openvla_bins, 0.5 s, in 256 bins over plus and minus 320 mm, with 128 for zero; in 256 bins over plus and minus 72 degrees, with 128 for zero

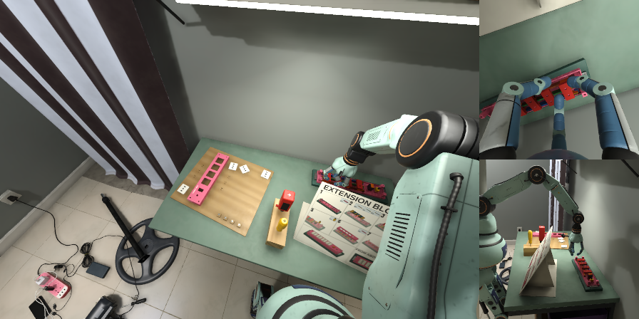R 446 94 810, -2 60 80, -31 -76 57, 30, tips 0 -23 146, 20 12 146, -20 11 146. Base. Camera 803, 0 -61 -79

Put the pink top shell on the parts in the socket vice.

73 123 130 126 162 171 67 128 126 128 130 129 128 126 130 128 128 128 128
